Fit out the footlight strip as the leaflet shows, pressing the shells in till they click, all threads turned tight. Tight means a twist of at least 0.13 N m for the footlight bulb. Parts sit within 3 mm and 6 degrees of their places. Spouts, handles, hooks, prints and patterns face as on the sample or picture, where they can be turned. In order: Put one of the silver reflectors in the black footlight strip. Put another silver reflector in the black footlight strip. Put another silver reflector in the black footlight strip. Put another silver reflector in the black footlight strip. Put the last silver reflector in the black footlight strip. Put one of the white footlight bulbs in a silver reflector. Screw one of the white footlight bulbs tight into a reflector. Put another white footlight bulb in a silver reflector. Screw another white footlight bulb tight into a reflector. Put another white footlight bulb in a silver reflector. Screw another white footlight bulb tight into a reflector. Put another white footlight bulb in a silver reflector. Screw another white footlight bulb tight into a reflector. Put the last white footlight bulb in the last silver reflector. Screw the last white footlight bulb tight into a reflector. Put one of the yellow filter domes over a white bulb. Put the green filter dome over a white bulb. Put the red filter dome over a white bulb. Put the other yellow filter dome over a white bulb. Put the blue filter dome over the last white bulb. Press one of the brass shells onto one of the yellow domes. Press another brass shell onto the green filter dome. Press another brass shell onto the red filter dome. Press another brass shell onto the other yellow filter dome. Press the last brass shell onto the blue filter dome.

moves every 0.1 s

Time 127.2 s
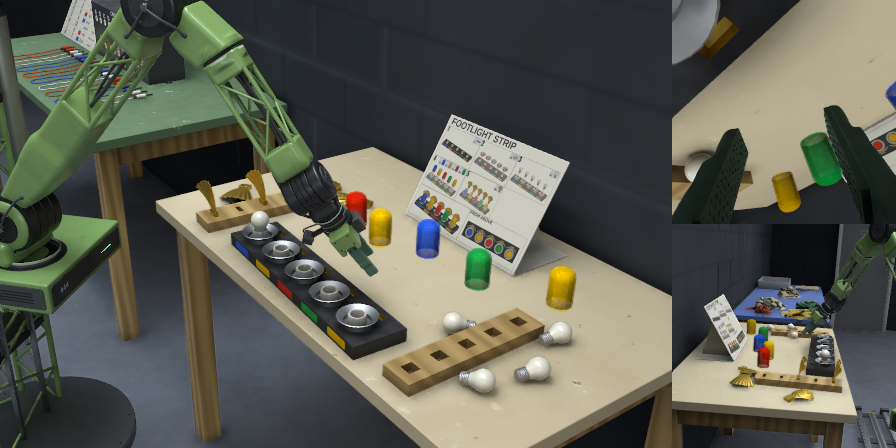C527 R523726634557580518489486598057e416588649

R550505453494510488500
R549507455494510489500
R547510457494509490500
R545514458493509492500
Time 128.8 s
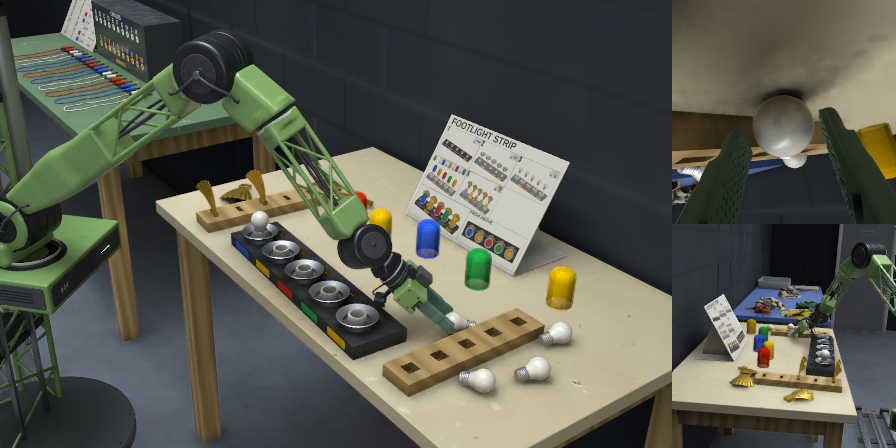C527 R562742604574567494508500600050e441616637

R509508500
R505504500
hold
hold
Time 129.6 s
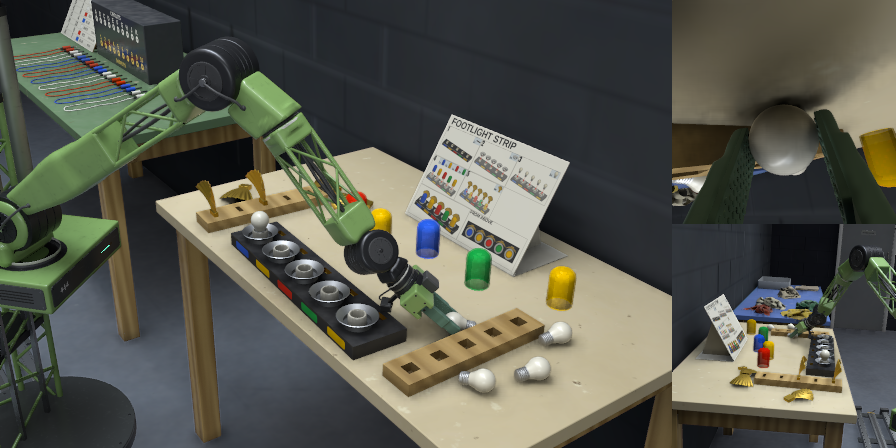C527 R564745604574567494508500600043e443619637

hold
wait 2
R499488501499499500500
R496477502498497500500
R487472508492491501500
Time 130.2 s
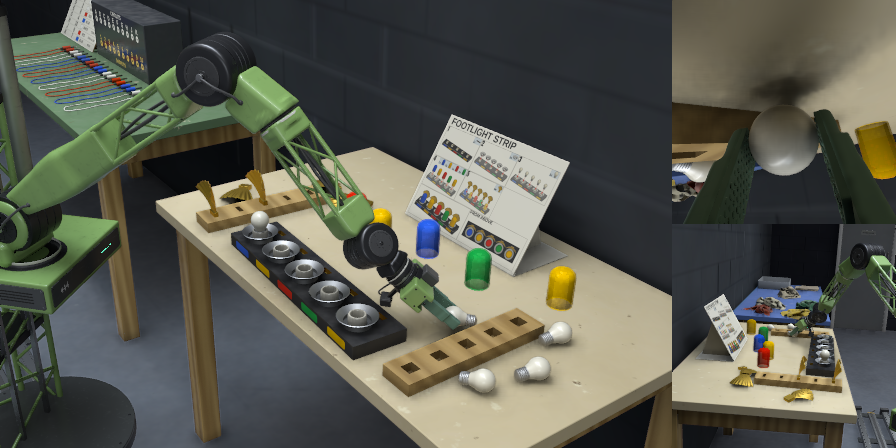C527 R563739604574567494506502600043e440615638

R479477515485483503500
R473481521479477504500
R468487523476473504500
R467493524476471504500
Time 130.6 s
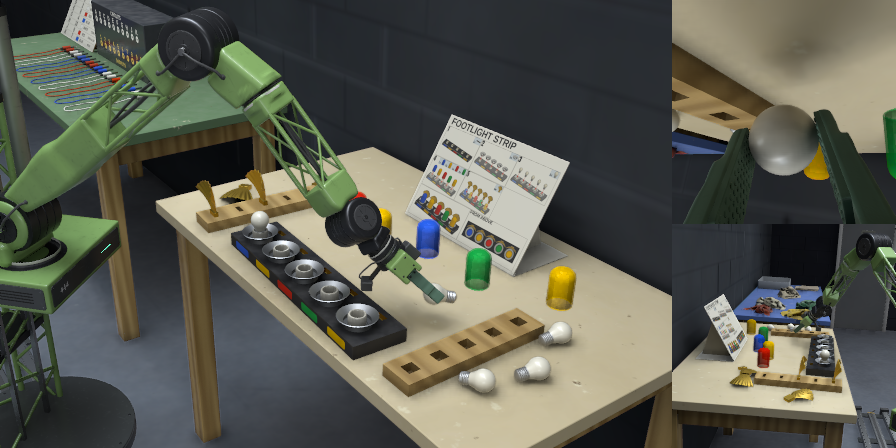C527 R554732611572569497479526594043e432604642

R466494524477471503500
R466496524477471503500
R465496525477470502500
R466496525477470502500
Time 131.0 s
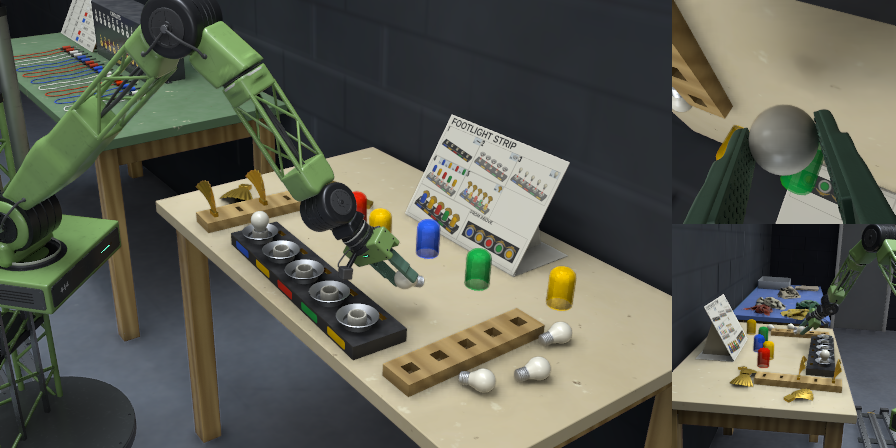C527 R537729623569573504438556556043e424594647

R466496524477470502500
R466495524478469501500
R466495524479469501500
R466496524479469501500
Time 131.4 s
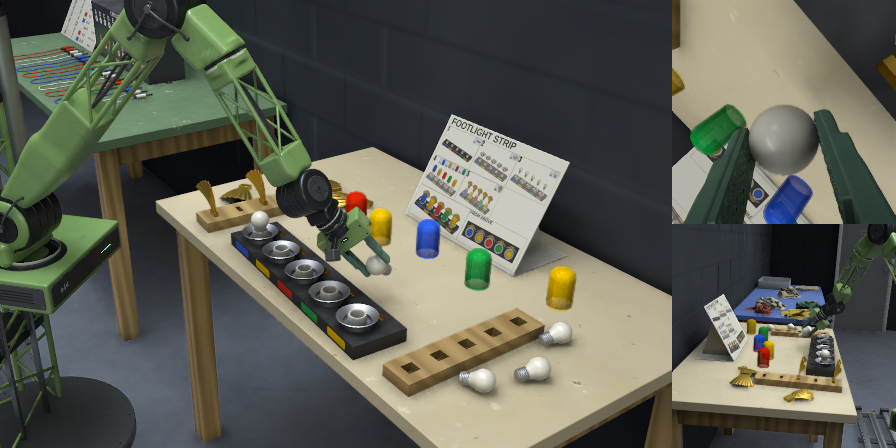C527 R523726634564576509424564501043e416586652

R466496524479468500500
R465496524480468499500
R465495525480468499500
R466495525480468499500
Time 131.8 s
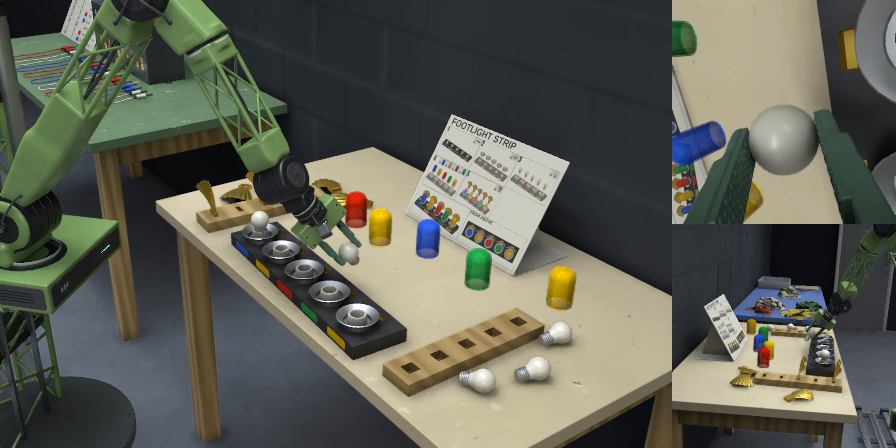C527 R508724645559579514437557447043e407579657

R466496524481468499500
R466496523482467498500
R466495524482467498500
R466495524483467498500
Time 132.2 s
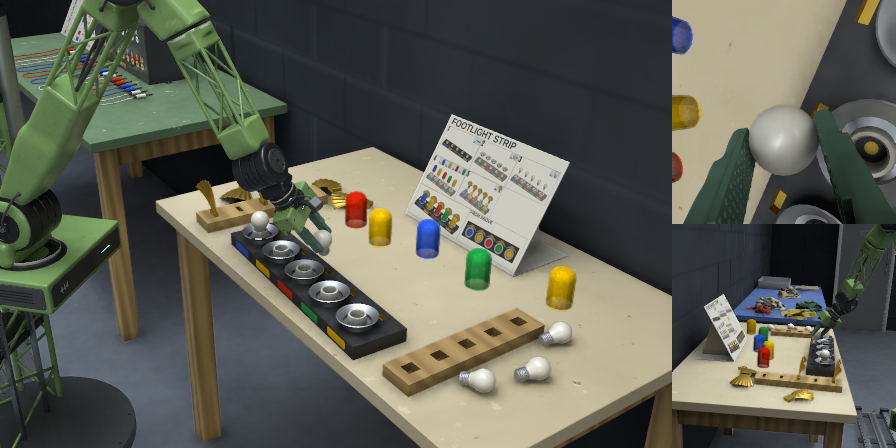C527 R493722655553582519475536410043e399573662

R465495524483466497500
R465496523484466497500
R466497524485467497500
R470498521487470497500
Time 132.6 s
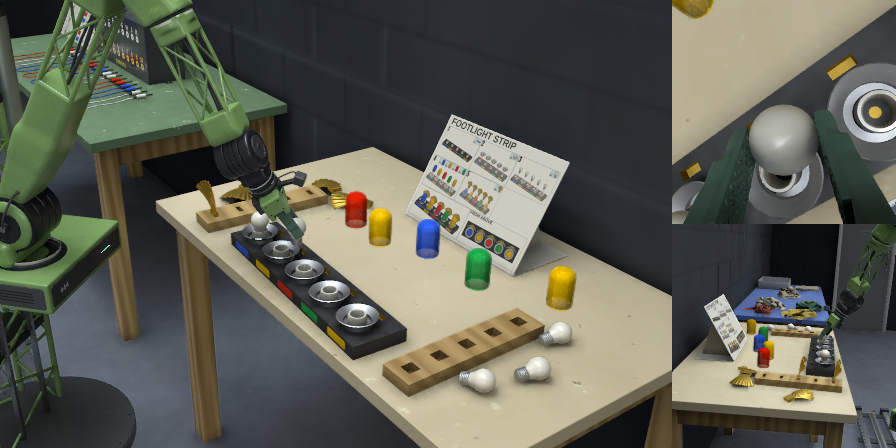C527 R478720666547585523525512404043e390567667

R475500517489475497500
R484503511493483498500
R492506506497491499500
R497505502
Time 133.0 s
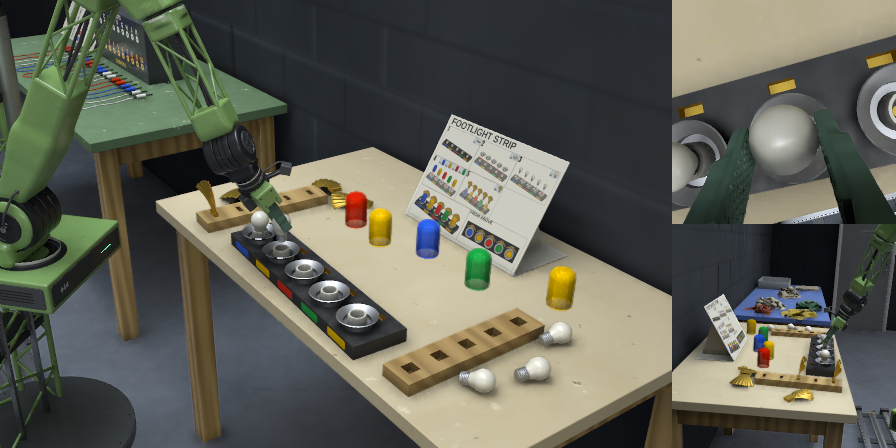C527 R470721671543587525551500414043e387566669

hold
hold
R500500500
R500501500
R500505500
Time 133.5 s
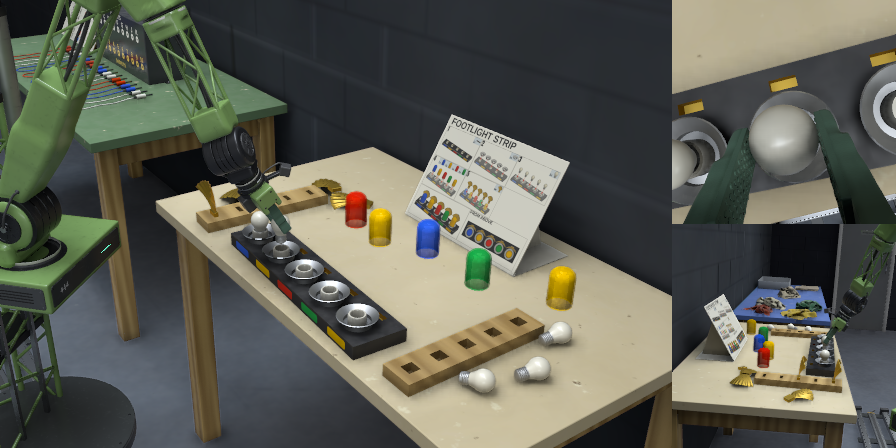C527 R470721672543587526551500414043e388566669

R500510499
R500511499
R500509500
R500508500
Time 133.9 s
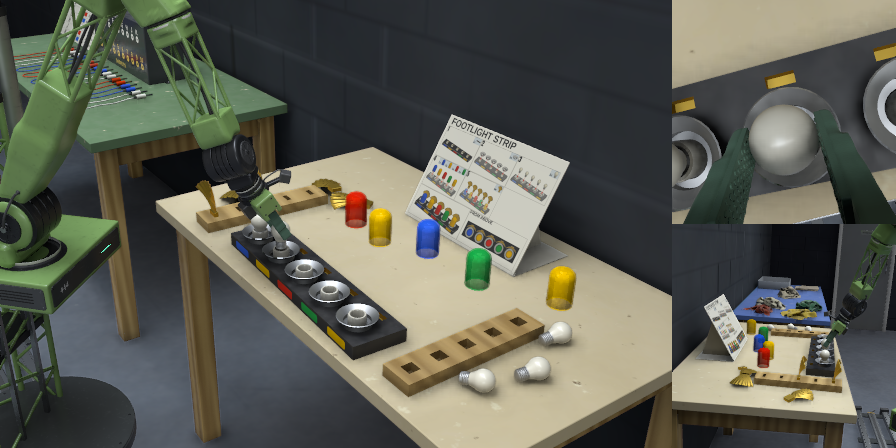C527 R470726671543587526551500414043e391568668

R500508500
R500505500
hold
hold
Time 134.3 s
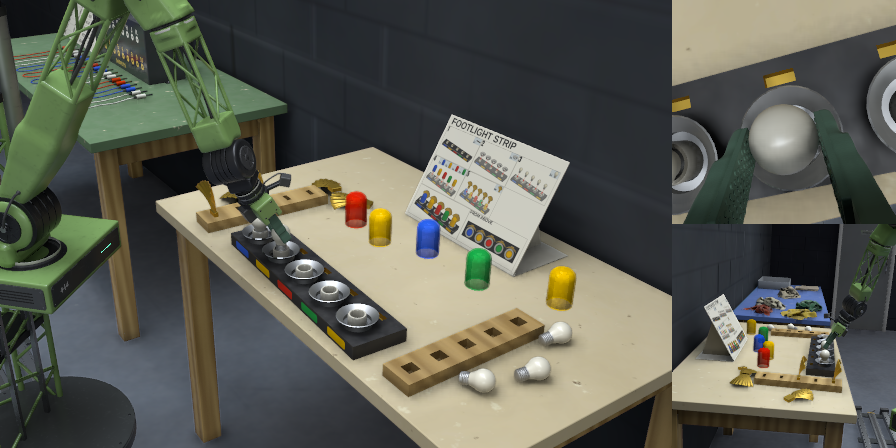C527 R470727671543586526551500414043e393569668

R500502499499500500514
hold
R500501500
hold
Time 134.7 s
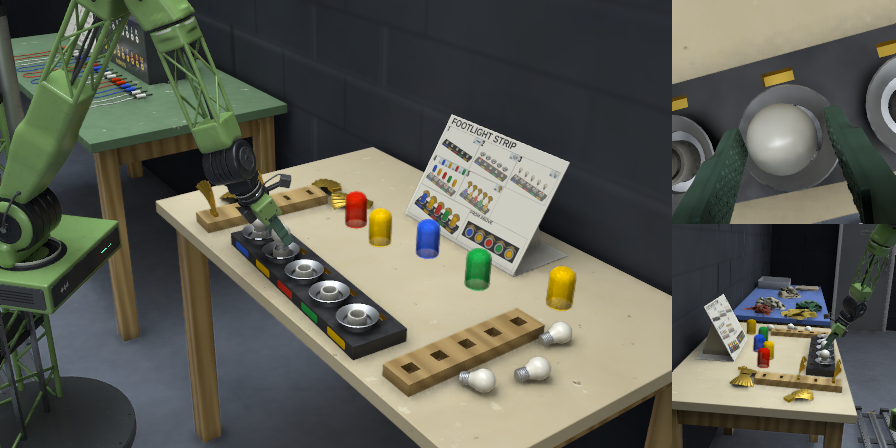C527 R470728671543587525551500414057e394569668

hold
hold
R499500500497497503500
R499501500494494505500
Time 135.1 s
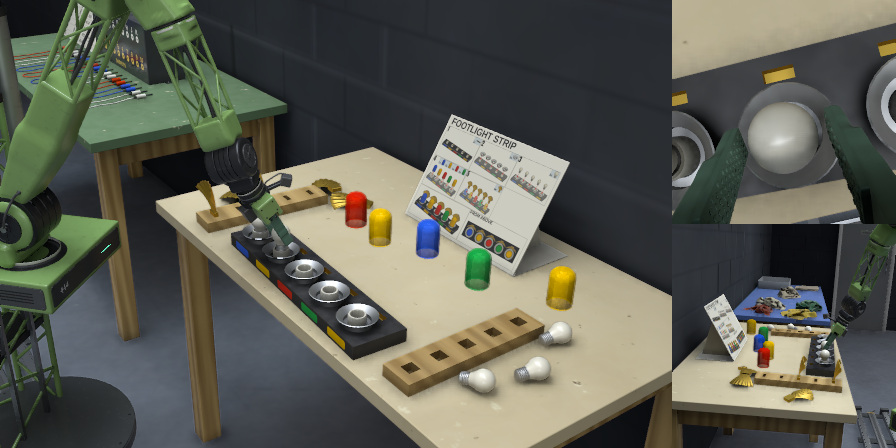C527 R469728671540589524554499416057e393569668

R500501500493493506500
R499501499493493506500
R499500499493493505500
R499500499494493505500
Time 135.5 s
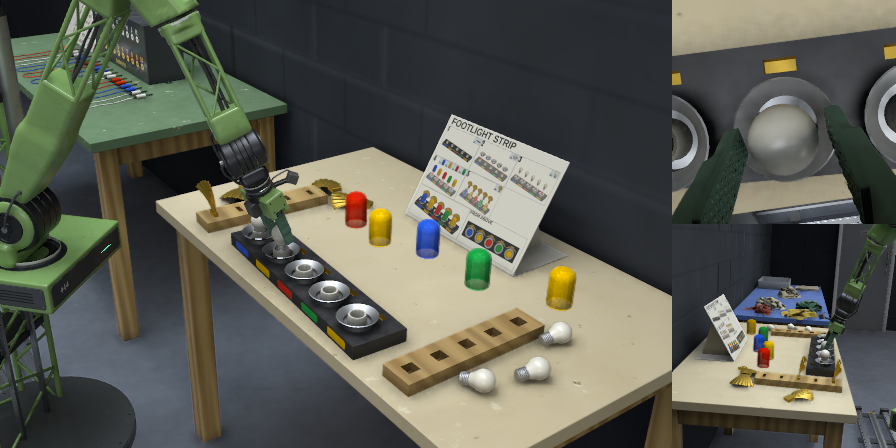C527 R469728671530594518563495422057e394569671

R499501500494493505500
R499501499493492505500
R499500499493490506500
R499500499493489507500
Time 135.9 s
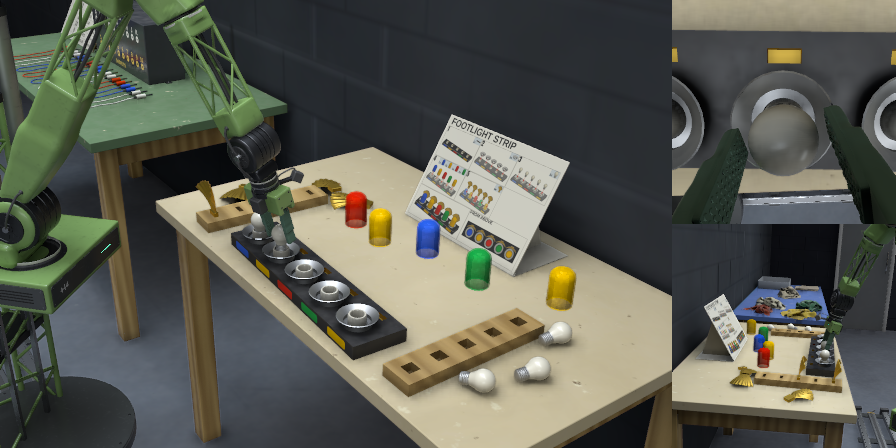C527 R469728671520597512573494432057e395569673

R498501499492485508500
R497501499490479510500
R498501499490473510500
R499501499492468508500
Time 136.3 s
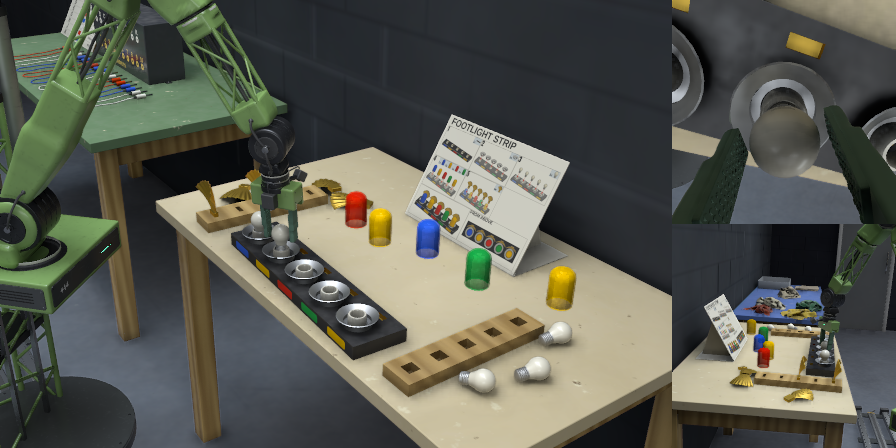C527 R468728671503600503592498462057e399571677

R499500499495465505500
R500500500498463502500
R500500500500463501500
R499500500500464500500
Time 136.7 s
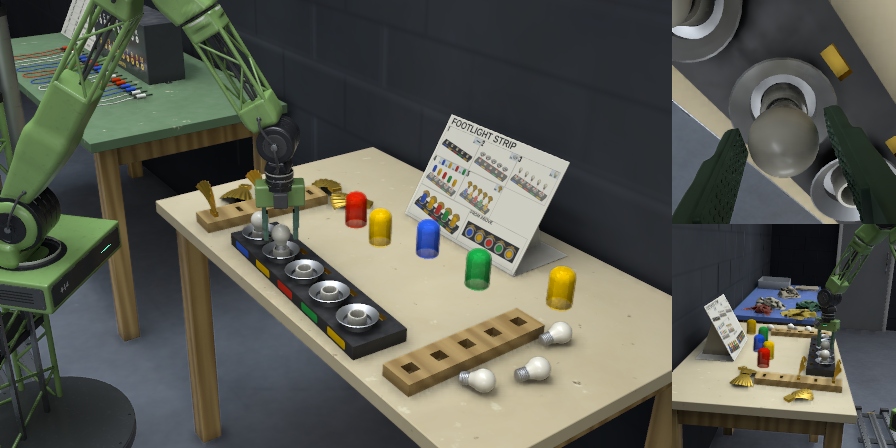C527 R468729670499600500599501517057e400572678

R500500500500464500500
R500500500500464500500
R500500500500469500500
R499500500500477500500
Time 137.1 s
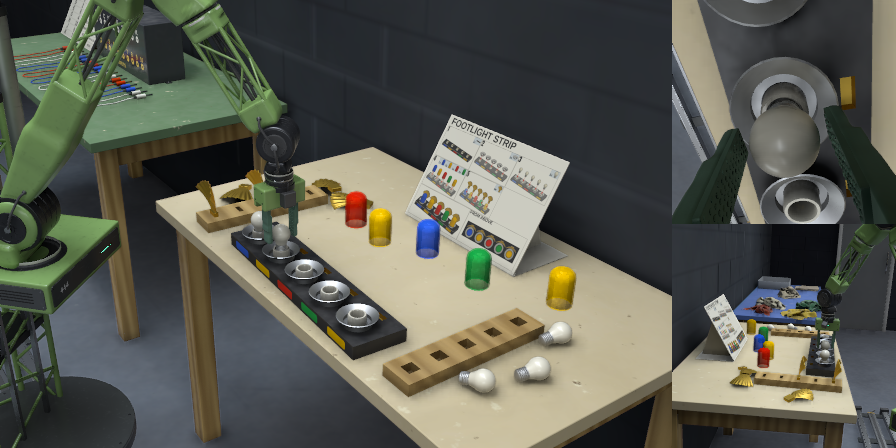C527 R468728670500600500579500562057e400572678

R500500500500486500500
hold
hold
hold
R500500501500500500484
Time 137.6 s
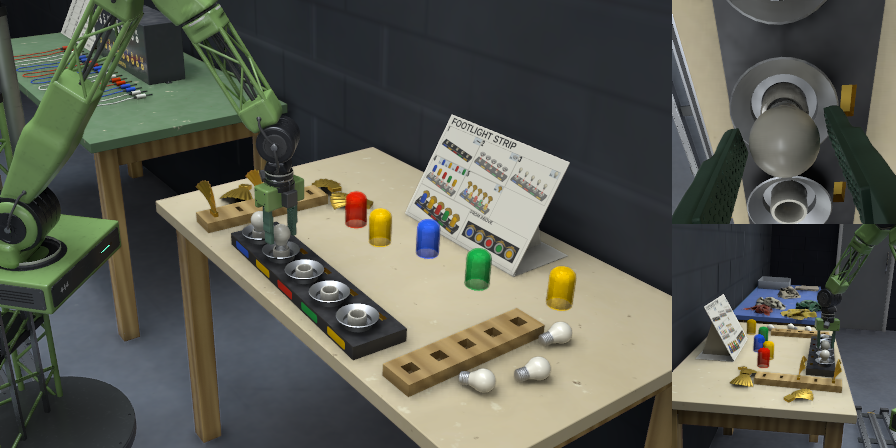C527 R468728670500600500573500568057e400572678

R500500501500503499500
R500500500500517499500
R500500500501531500500
R500500500501538500500
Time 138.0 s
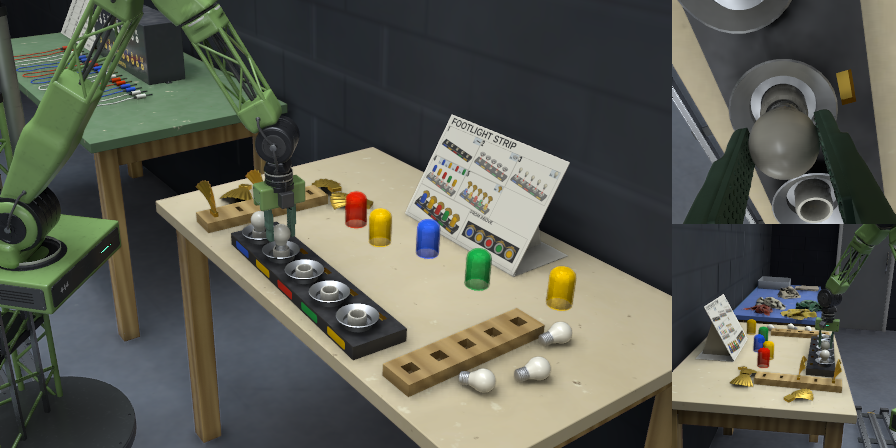C527 R468729670500600501591500542043e400572678

R500500500500539500500
R500500500500539500500
R500500500500539500500
R500500500500539500500
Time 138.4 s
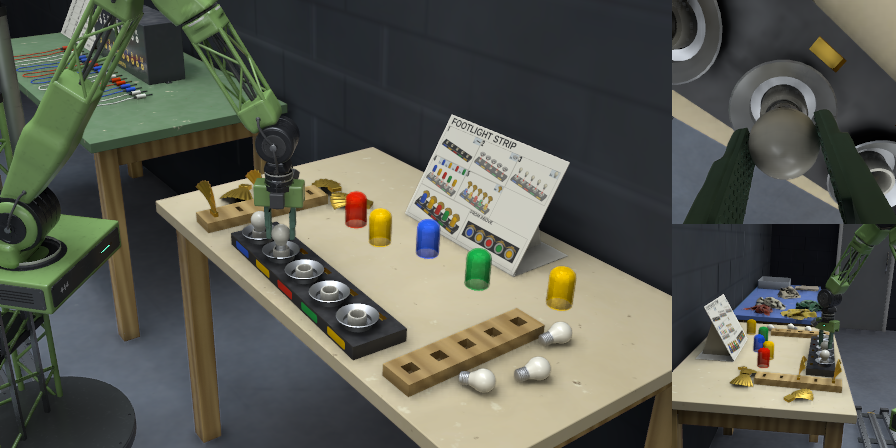C527 R468729670500600500599500483043e400572678

R499499500500539500500
R499500500500539501500
R499500500500539501500
R499500500500539500500
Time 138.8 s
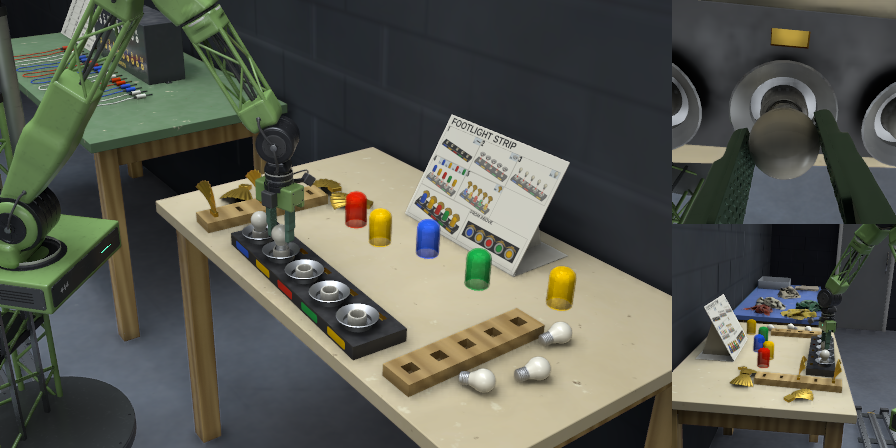C527 R468729670500600500572500431043e400572678

R499500500500539500500
R499500500501539501500
R499499500500539501500
R499500500500539500500
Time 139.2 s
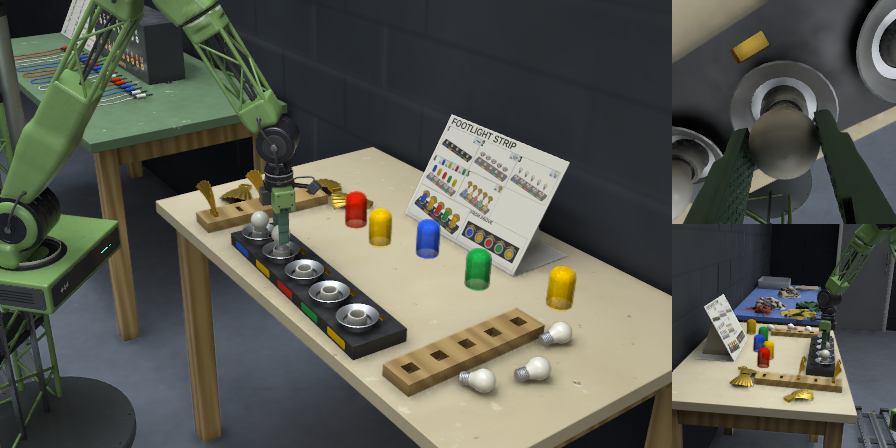C527 R468729670500600500521500402043e400572678

R499500500500539500500
R499500500500539501500
R499500500501539501500
R499500501500539500500
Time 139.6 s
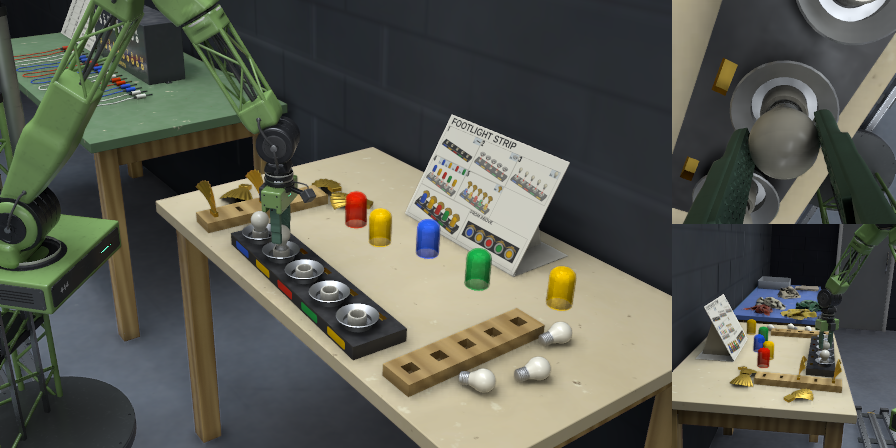C527 R468729670500600500462500408043e401572678

R499500501500538500500
R499500501501538500500
R499500501500539500500
R499500501500539500500
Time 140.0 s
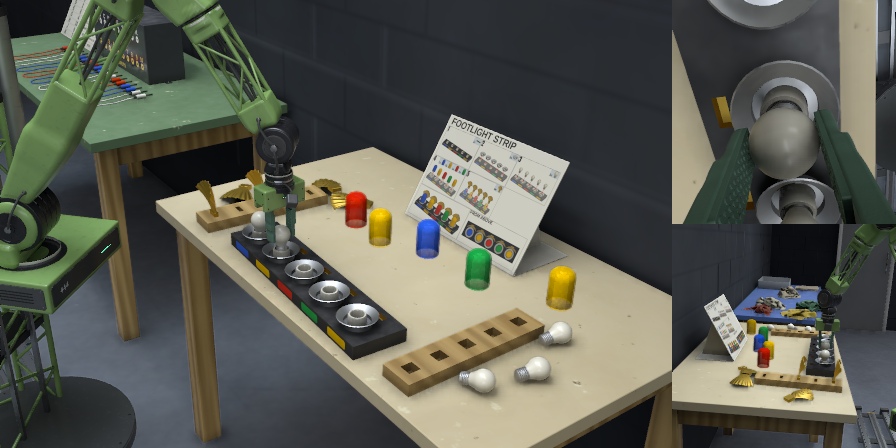C527 R468729670500600500417500444043e401572678

R499500501501539500500
R499500501501539500500
R499500501501539500500
R499500501500539500500
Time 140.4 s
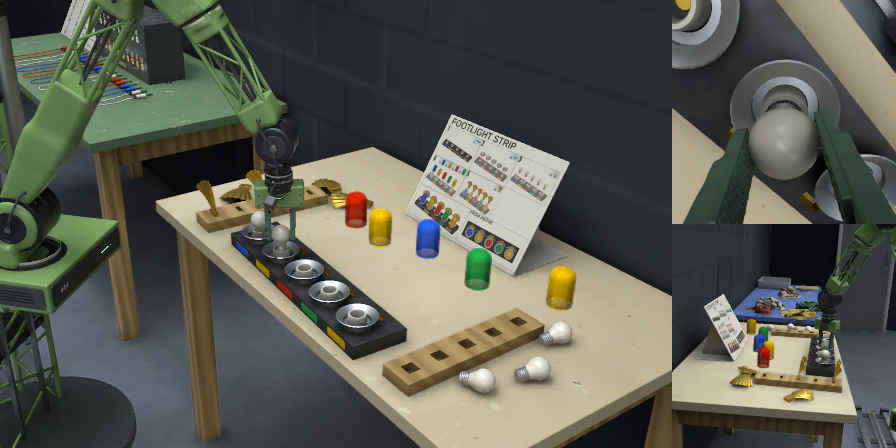C527 R468729670500600500400500501043e401572678

R500500501500539500500
R500500501501539500500
R500500501501539500500
R500500501500539500500
